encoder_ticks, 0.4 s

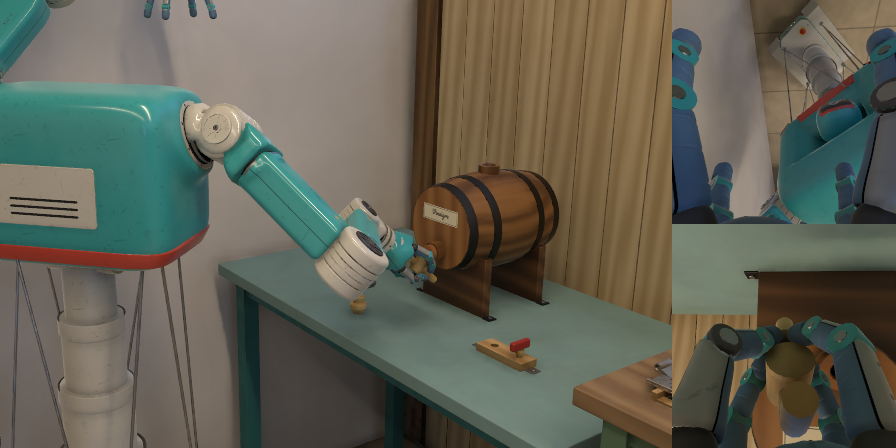R joints -26 50 8 125 3 -69 22, 322 -591 120, 53 -56 -63, 83 18 53, 17, tips 0 -11 122, 13 0 122, 0 19 123, -16 0 122. L joints 147 14 -92 36 -36 115 -30, 350 -57 641, 0 0 -100, 0 -100 0, 126, tips 0 73 123, 73 0 123, 0 -73 123, -73 0 123. Torso joints 446. Base. Camera -1355 -784 705, 94 21 -28, 22 -97 1
1752,2618,2136,3468,2085,1258,2304,17,0,-11,122,13,0,122,0,19,123,-16,0,122,3723,2212,1006,2454,1642,3358,1712,126,0,73,123,73,0,123,0,-73,123,-73,0,123,446,0,0,2048

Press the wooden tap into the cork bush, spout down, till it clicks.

1765,2505,2038,3476,1736,1311,2389,2,0,15,103,-21,0,93,0,-19,92,21,0,92,3724,2208,1006,2446,1642,3362,1709,126,0,73,123,73,0,123,0,-73,123,-73,0,123,445,0,0,2048
